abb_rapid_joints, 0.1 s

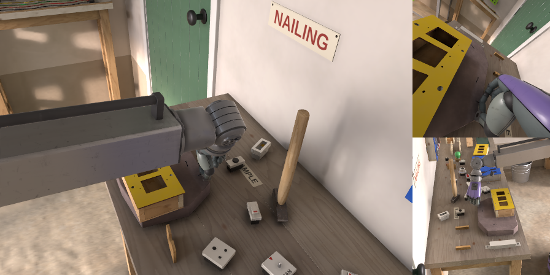R joints -2 84 295 28 -75 -76, 831 115 40, -4 -14 -99, 30 94 -14, 0, tips 17 42 102, 20 51 102, 7 33 78, -8 30 71, -17 31 62. Torso joints 661. Base. Camera 564 -383 601, 37 69 -62, 89 -45 3
MoveAbsJ [-2.4,83.7,294.9,28.0,-74.8,-75.5], vmax, fine, tool0;
g_MoveTo 0.0;
Set_thumb [17.3,42.3,102.3];
Set_index [20.3,51.4,101.9];
Set_middle [6.5,33.5,78.1];
Set_ring [-8.2,29.9,70.7];
Set_little [-17.1,31.1,62.4];
Set_torso [660.6];
Set_base [0.0,0.0,0.0];

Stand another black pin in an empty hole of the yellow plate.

Set_thumb [17.6,44.3,101.5];
Set_index [20.0,49.0,100.5];
Set_middle [6.6,34.5,81.1];
Set_ring [-8.3,29.6,71.9];
Set_little [-17.2,31.2,65.6];
Set_base [0.1,0.1,0.0];
